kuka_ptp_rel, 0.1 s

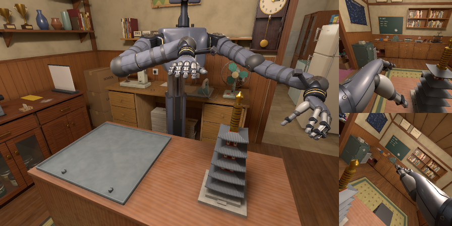R joints 72 35 -65 104 14 -94 73, 662 -192 413, 44 -17 -88, 82 -33 47, 29, tips 56 104 75, 26 141 100, 4 154 101, -18 145 97, -40 123 85. L joints 71 12 -30 17 97 -55 -34, 786 145 294, 3 -70 -71, -93 24 -28, 96, tips 15 12 123, 21 -106 124, 4 -106 125, -13 -107 122, -28 -104 102. Torso joints 805. Base. Camera 1151 -387 580, -88 23 -42, 26 97 -1

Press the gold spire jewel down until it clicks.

R: PTP_REL {A1 -0.18, A2 0.64, A3 0.22, A4 0.71, A5 0.16, A6 -0.08, A7 -0.05}
R: GRIP(28.9)
L: PTP_REL {A1 -0.08, A2 0.05, A3 -0.03, A4 0.21, A5 -0.03, A6 0.02, A7 0.14}
